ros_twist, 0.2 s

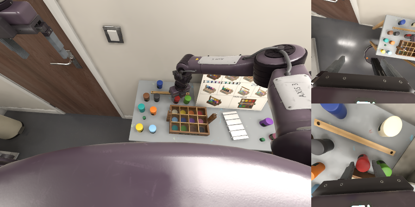R 516 -136 48, 0 0 -100, 39 -92 0, 53. L 421 334 472, 0 0 -100, 0 -100 0, 110. Base. Head 0 62. Camera 121 1 725, 47 0 -89, 0 -100 0

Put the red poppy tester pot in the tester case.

right_twist: {linear: {x: 0.001, y: 0.000, z: 0.001}, angular: {x: 0.02, y: 0.00, z: -0.01}}
right_gripper: {position: 0.018}
left_twist: {linear: {x: 0.000, y: 0.000, z: 0.000}, angular: {x: 0.00, y: 0.00, z: 0.00}}
left_gripper: {position: 0.110}
cmd_vel: {linear: {x: 0.000, y: 0.000}, angular: {z: 0.00}}
head: {pan: 0.00, tilt: 0.00}
